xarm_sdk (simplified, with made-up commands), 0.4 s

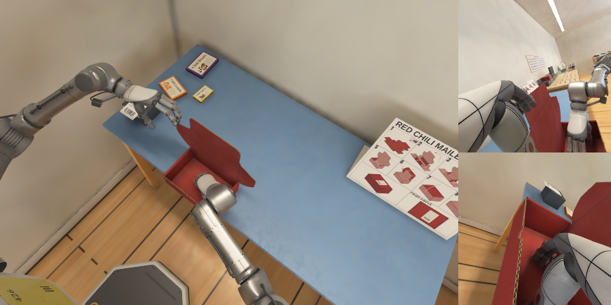R 594 -4 819, 0 -3 -100, 38 92 -3, 76, tips 11 6 134, 25 99 135, 7 96 135, -11 97 131. L 635 196 1078, -4 -58 -82, -48 73 -49, 86, tips 10 0 134, 25 -102 135, 7 -102 135, -11 -102 131. Base. Camera 367 -247 1828, 38 25 -89, 60 -80 3
right.set_servo_cartesian([593.7, -3.9, 819.3, -178.3, 0.9, 157.5])
right.set_gripper_position(621)
right.move_thumb(11.2, 5.8, 134.2)
right.move_index(24.6, 99.1, 134.5)
right.move_middle(6.8, 96.4, 134.8)
right.move_ring(-11.2, 96.8, 130.9)
left.set_servo_cartesian([634.6, 195.6, 1078.2, -149.0, -17.6, -157.2])
left.set_gripper_position(702)
left.move_thumb(10.3, 0.0, 133.8)
left.move_index(24.8, -101.9, 135.3)
left.move_middle(6.9, -101.8, 135.2)
left.move_ring(-11.0, -102.0, 131.5)
base.move(0.0, 0.0, 0.0)

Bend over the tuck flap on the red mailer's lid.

right.set_servo_cartesian([591.4, -5.8, 806.8, -176.0, 0.1, 157.6])
right.set_gripper_position(654)
right.move_thumb(11.0, 5.9, 134.2)
right.move_index(24.6, 96.2, 135.8)
right.move_middle(6.8, 106.4, 136.8)
right.move_ring(-11.1, 96.9, 130.9)
left.set_servo_cartesian([701.9, 153.0, 1101.5, -143.6, -22.3, -154.0])
left.set_gripper_position(704)
left.move_thumb(9.9, 0.0, 133.7)
left.move_index(24.7, -102.3, 135.2)
left.move_middle(6.9, -102.0, 135.3)
left.move_ring(-11.0, -102.1, 131.5)
